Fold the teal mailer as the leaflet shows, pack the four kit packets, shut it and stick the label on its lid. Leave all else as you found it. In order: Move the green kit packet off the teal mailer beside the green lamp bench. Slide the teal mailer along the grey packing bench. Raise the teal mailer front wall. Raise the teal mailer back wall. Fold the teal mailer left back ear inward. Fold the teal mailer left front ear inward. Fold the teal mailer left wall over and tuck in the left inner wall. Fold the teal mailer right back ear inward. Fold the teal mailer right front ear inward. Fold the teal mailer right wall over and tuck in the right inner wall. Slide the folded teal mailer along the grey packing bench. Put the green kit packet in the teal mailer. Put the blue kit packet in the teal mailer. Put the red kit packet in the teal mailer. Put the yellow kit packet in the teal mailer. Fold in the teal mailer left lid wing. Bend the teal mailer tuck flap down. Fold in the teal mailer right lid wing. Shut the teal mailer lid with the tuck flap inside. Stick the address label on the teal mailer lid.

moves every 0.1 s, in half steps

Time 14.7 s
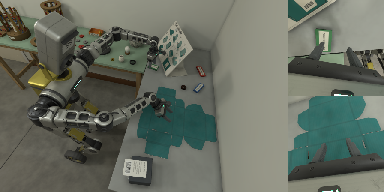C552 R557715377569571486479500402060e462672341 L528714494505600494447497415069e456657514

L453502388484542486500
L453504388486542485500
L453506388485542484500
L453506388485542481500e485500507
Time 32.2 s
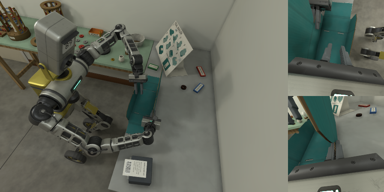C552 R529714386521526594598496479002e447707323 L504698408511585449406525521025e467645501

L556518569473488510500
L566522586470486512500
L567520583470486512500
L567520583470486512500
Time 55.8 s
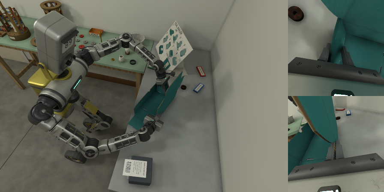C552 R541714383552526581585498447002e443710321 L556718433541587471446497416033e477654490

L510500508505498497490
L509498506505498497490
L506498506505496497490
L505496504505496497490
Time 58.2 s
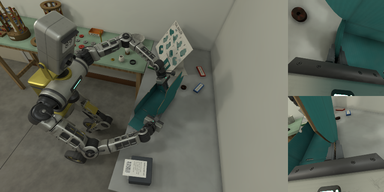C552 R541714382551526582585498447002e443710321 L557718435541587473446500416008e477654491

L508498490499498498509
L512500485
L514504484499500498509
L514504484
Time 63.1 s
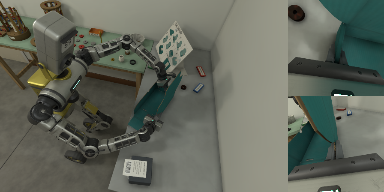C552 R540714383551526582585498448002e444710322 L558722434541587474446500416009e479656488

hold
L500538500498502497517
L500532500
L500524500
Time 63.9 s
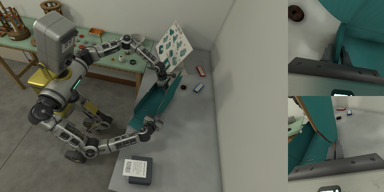C552 R540714383550526582586498448002e444710322 L558722434541587473445500416026e479656488

hold
L501524502
hold
hold
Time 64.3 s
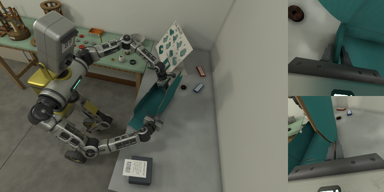C552 R540714383550526582586498448002e444710322 L558722434541587473445500416026e479656488

R500502500497496499500
L501512502
L501492502
L501484502
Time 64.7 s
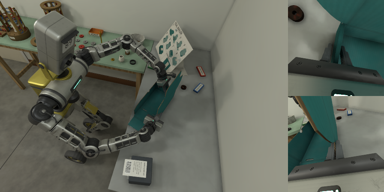C552 R541714383550526583586498449002e444710322 L558721434540587473445500416026e479655489

L501488502
hold
hold
hold
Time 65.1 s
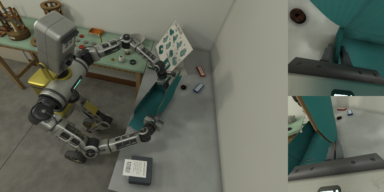C552 R541714383549526583586498449002e444710322 L558720434542587473445500416026e478655489

hold
R500502500500502500524 L500500500500500500481
hold
R500500500498500501500
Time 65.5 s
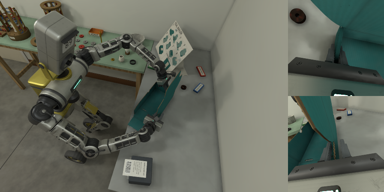C552 R540714383550526582586498448026e443710322 L558720434542587473445500416009e478655489

L500500500500500500496
hold
hold
R497504495498502501500
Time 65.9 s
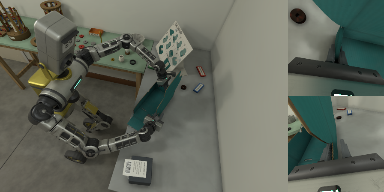C552 R540714383550527582586498449026e444710321 L558720434542587473445500416009e478655489

R483518470494522509500
R465532444488540515500
R449534442486546516500e433524429
R445530459488540515500
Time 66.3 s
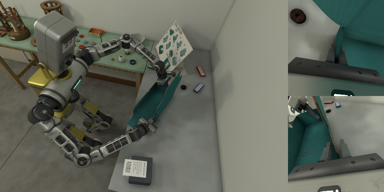C552 R534720374565538565571500429026e433714309 L558720434542587473445500416009e478655489

R446518508493516507500
R454506555496490500500
R484500583491478494500
R516498589488476489500
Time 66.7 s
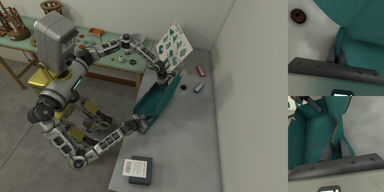C552 R525722382565542563571496430027e431716310 L559719434542587473445500416009e478655490

R541498576492486491500
R553496568497492495493
R555496553499490498493
R552500515
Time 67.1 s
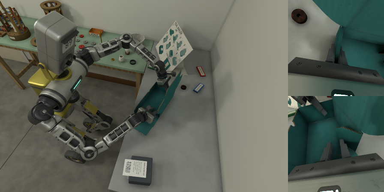C552 R535722394563543565574491434026e441712321 L559719434542587473446500416009e478655489

R527500497
R504500495
R477500482
R451500464
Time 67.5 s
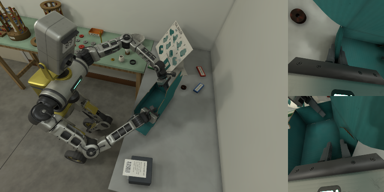C552 R537721393562543566575491435026e442711320 L559720434542587473445500416009e478655489

R445500450
R442502447
R421502453505490504500
R395502465508480509500
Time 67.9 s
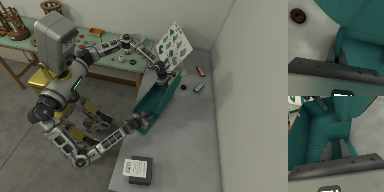C552 R522722382560542568577492437026e430715307 L558720434542587473445500416009e478655489

R382500475507478512500
R387500486506480510500
R420500515
R464500540
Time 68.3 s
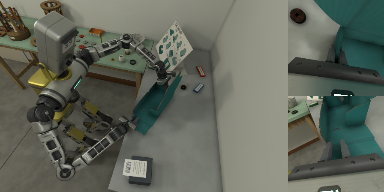C552 R500722380548543576585500447026e417715296 L558720434542587473445500416009e478655489

R518500536501498502500
R562502520
R584500517
R588502530
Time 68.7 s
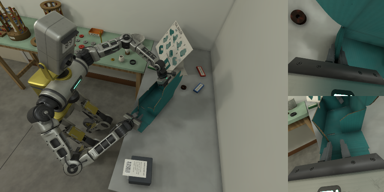C552 R510721385548543577585500447025e426715303 L558719435541587471442500418009e478655490

R575504554
R558502572
R534500580
R516500577
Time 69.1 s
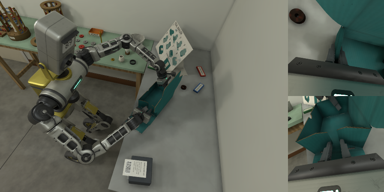C552 R523722399547543577585501448026e438713316 L558720434541587472444500417009e478655490

R498500560
R487498544 L501500497500498500500
R489500524
R495500503 L500500500
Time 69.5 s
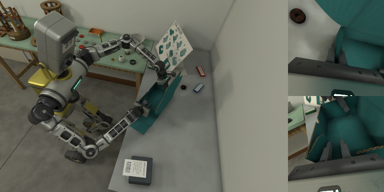C552 R522722408547543577585501447026e441714322 L558720434542587473445500416009e478655489

R495500465
R488500429
R477500415
R468498416499500498500
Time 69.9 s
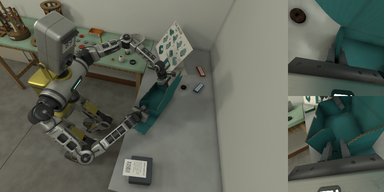C552 R519722396548543577585500447026e435714312 L558720434542587473446500416009e478655489

R472486407497510492500
R477472396494520487500
R478462391493524485500
R478462391493524485500 L497500502500500500500
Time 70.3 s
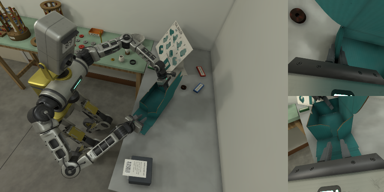C552 R513716374560541568577491437026e422712297 L558720434542587473446500416009e478655489

R478464391493524485500 L481500515497496502500
R479470392493522485500 L462500529492490505500
R478506405494518490500 L447500536488486507500
R480540423496512493500 L444500538487484506500
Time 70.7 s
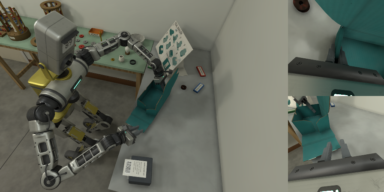C552 R507712350574538555565481426026e405707285 L551720439541586471451494413009e473655497

R487534456 L446500534487486506500e453500553
R496514486 L453500530489488505500e458500543
L473500517
L492502505498498501500
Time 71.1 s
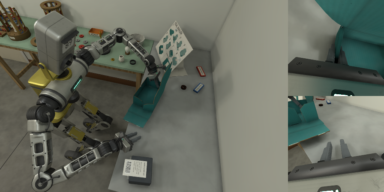C552 R506716345576537553563479425026e400706283 L541719446541586469459486410009e464655507

hold
hold
R505500527499502498519
R508500554497504499500 L500500500
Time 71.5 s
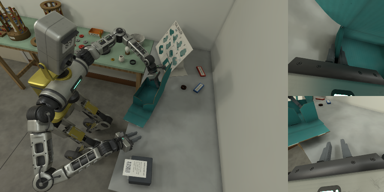C552 R506716347577536553562478425043e401708284 L541720446541586469460486410009e464655507

R510502565497504499500
R509498558497504499500
R506484539497504502500 L500500500502500499500
R506472517497504507500 L500500500503498498500
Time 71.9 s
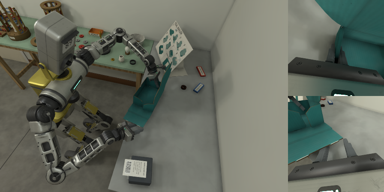C552 R508715359578538549560477423045e408716293 L541720446541586469460487409009e464655507

R507476507511506514500 L499500498508498497500
R507486507528512522500 L501500497510498496500
R508496509540520529500 L501500497511498495500e505506497
R510498515546522532500 L500500500514498496500
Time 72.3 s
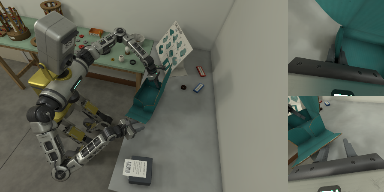C552 R510712361576542550554501416045e412718297 L541719445544586475461493408009e465655506

R511496521549524533500 L499502498514498496500
R513490527549528536500 L501500497513498494500
R513480535546530539500
R512470542543532539500 L501502502510500496500
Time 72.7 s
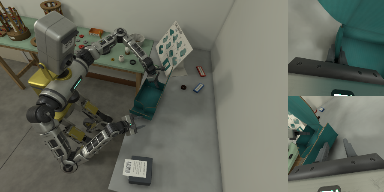C552 R512710366575544550530544415044e418723308 L541719445545587480463498407009e466654505

R513470546541534538500
R512478552538532538500 L499502498506502498500
R515484557533532534500
R516492559526530531500
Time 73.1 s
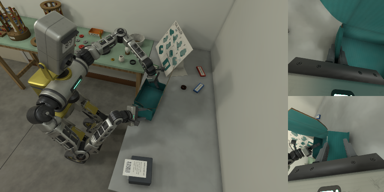C552 R515705377573551545494570429045e429725324 L541720445547587483463501407009e467654504

R516500559519524526500 L500500500
R516506559510516520500
R519514556499508513500e535476525
R519520552488502507500e543462497
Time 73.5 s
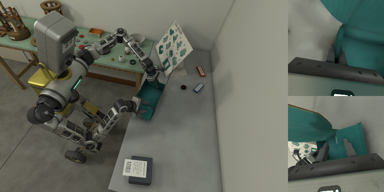C552 R519705390571559539474573437045e437721336 L541719445546587482462501407009e467654504

R515522538474500512500e555442489
R510522527461498517500e563424495
R507512515455498519500e565412502
R504510507453500520500e559408510
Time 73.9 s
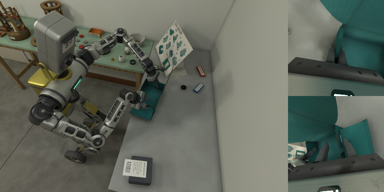C552 R521709396563575521467550420045e450705335 L541719445546587482463501407009e467654504

R502510503452500518500e551408520
R502508503452500518500e541408531
R502508503453500520500e531414545
R501510502457500518500e521422548
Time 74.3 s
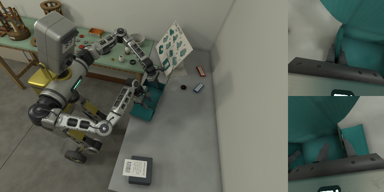C552 R522711397551586491462512408045e460685342 L541719445546587482463501407009e467654504

R500520500474500512500e509454525
R501530497e503484501
R501536497e501498490
R501534497e499506491
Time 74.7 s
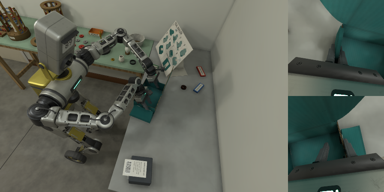C552 R522716397546586481461500408044e461679345 L541719445547587482463501407009e467654504

R499522498
hold
R500502500
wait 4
L499500503
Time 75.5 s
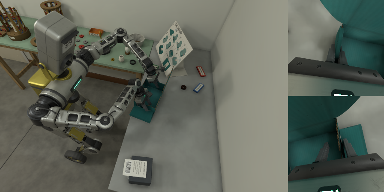C552 R522719396546587481461500408045e461680344 L541719445547587482463501407009e467654504

hold
hold
hold
R502496511498486497500
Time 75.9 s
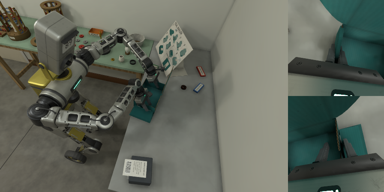C552 R522719396547586481463500407045e461680344 L541719445546587482463501407009e467654504

R504490521497474492500
R505486527498470489500
R508488531497472488500
R511490529498474485500
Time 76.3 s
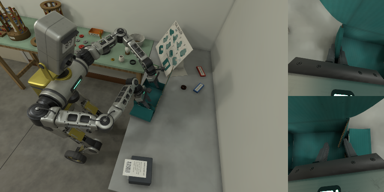C552 R523716402557582490483499401045e461679343 L541719445546587482463501407009e466654504

R517490527499472487500
R523492521500472488500
R527496513501474490500
R530498507501474490500
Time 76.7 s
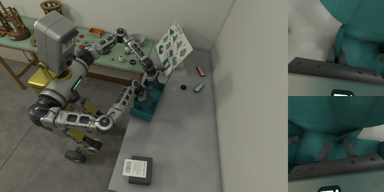C552 R528715406565576502504500400045e461679341 L541719445546587482463501407009e467654504

R530498502502478492500
R524500497501486494500
R518500495501492497500
hold
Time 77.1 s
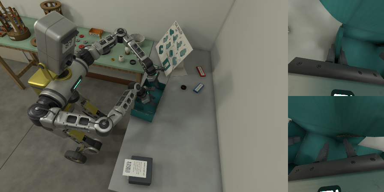C552 R533715406566574510514500401045e461679338 L542719445547587483464501407009e467654504

R503496498
R485482498499500503500
R466464498499502506500
R451444486498504508500
